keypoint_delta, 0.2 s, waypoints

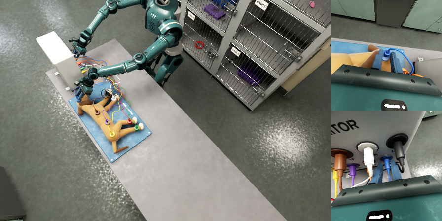R -633 1185 1044, -57 71 -42, -64 -5 77, 22. L -506 1136 668, -58 71 -40, -56 0 83, 22. Base. Camera 1266, 6 89 46, 100 -7 0

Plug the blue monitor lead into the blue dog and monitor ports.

R501498503497499503502500496 L504496502503501496498501504 B500500500
